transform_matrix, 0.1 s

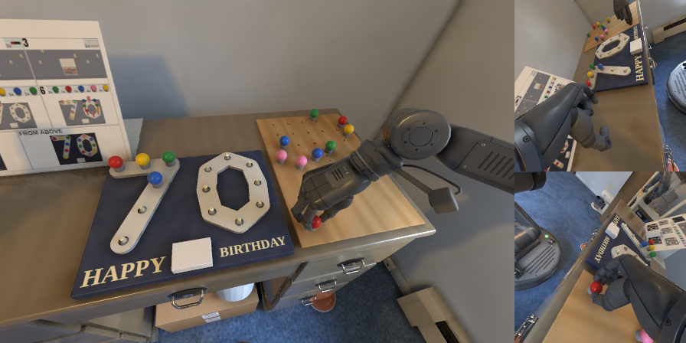R 388 -214 38, 0 0 -100, 1 100 0, 20, tips 15 27 124, 24 62 126, 6 63 125, -10 40 65, -21 40 58. L 440 343 153, 0 0 -100, -47 88 0, 32, tips 16 -15 108, 16 -79 109, 6 -44 74, -10 -40 66, -21 -39 59. Base. Head -15 33. Camera 222 -23 411, 62 -22 -75, -25 -97 8
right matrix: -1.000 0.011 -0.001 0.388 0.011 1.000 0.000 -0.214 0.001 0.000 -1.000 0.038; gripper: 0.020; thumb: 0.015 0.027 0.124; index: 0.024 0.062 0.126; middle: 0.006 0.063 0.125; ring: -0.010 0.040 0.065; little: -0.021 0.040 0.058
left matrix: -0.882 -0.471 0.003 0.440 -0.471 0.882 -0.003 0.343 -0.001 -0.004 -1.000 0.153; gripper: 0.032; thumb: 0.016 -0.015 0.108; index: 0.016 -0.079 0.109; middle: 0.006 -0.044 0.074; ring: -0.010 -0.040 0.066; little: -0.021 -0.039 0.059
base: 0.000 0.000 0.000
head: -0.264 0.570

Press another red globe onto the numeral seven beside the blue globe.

right matrix: -1.000 0.011 -0.002 0.388 0.011 1.000 0.000 -0.214 0.002 0.000 -1.000 0.036; gripper: 0.004; thumb: 0.016 0.047 0.119; index: 0.022 0.050 0.123; middle: 0.006 0.056 0.122; ring: -0.010 0.040 0.062; little: -0.021 0.040 0.056
left matrix: -0.882 -0.471 0.003 0.440 -0.471 0.882 -0.004 0.343 -0.001 -0.004 -1.000 0.153; thumb: 0.016 -0.014 0.109; index: 0.016 -0.080 0.109
head: -0.263 0.568
